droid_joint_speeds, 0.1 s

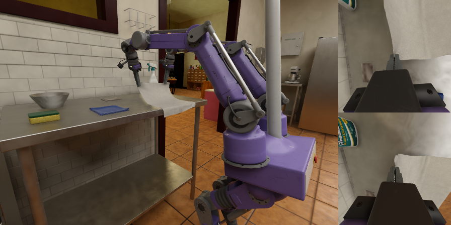R joints -12 29 71 -5 66 103, 608 -58 1022, 26 0 -97, -97 0 -26, 2. L joints 11 26 76 28 72 -110, 595 189 1020, 24 -38 -89, -97 0 -26, 2. Torso joints 236. Camera -283 774 1102, 69 -68 -25, -70 -71 2

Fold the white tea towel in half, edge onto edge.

[0.00, 0.09, -0.07, 0.00, 0.00, 0.00, 1.00, -0.01, 0.11, -0.08, 0.00, -0.01, 0.01, 1.00, 0.000]
